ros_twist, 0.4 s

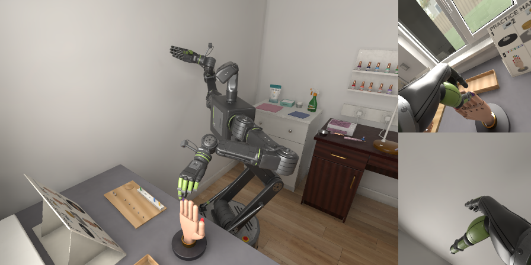R 273 -279 673, 88 39 27, 37 -92 14, 96, tips 15 -12 123, 21 106 124, 4 106 125, -13 107 122, -28 104 102. L 414 519 234, 30 24 -92, -61 -69 -38, 4, tips 15 -34 124, 16 -61 126, 6 -44 67, -10 -41 61, -22 -41 54. Base. Camera 535 1161 789, -25 -87 -42, -96 27 1

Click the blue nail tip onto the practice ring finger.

right_twist: {linear: {x: 0.000, y: 0.000, z: 0.000}, angular: {x: 0.00, y: 0.00, z: 0.00}}
right_gripper: {position: 0.096}
right_thumb: {thumb_x: 0.000, thumb_y: 0.000, thumb_z: 0.000}
right_index: {index_x: 0.000, index_y: 0.000, index_z: 0.000}
right_middle: {middle_x: 0.000, middle_y: 0.000, middle_z: 0.000}
right_ring: {ring_x: 0.000, ring_y: 0.000, ring_z: 0.000}
right_little: {little_x: 0.000, little_y: 0.000, little_z: 0.000}
left_twist: {linear: {x: 0.048, y: -0.132, z: -0.022}, angular: {x: -0.36, y: -0.38, z: -0.02}}
left_gripper: {position: 0.004}
left_thumb: {thumb_x: 0.000, thumb_y: 0.000, thumb_z: 0.000}
left_index: {index_x: 0.000, index_y: 0.000, index_z: 0.000}
left_middle: {middle_x: 0.000, middle_y: 0.000, middle_z: 0.001}
left_ring: {ring_x: 0.000, ring_y: 0.001, ring_z: 0.005}
left_little: {little_x: 0.003, little_y: 0.004, little_z: 0.008}
cmd_vel: {linear: {x: 0.000, y: 0.000}, angular: {z: 0.000}}
